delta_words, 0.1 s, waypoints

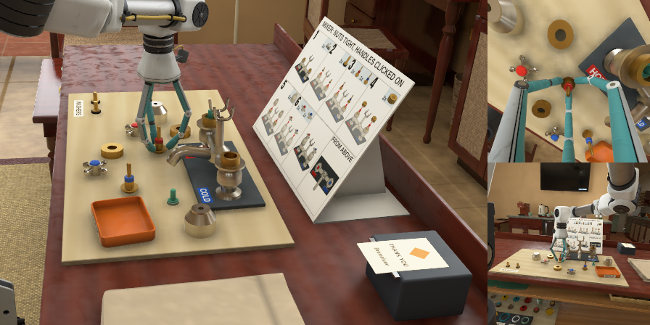R -144 596 1236, 0 100 0, 49 0 -87, 29, tips 0 -21 200, 18 10 199, -18 10 200. Base. Camera 626, 3 45 89, 100 -6 0

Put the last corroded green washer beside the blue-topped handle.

R up 30 ccw 1 close 1t500501499i500500500m500500499 B501500500
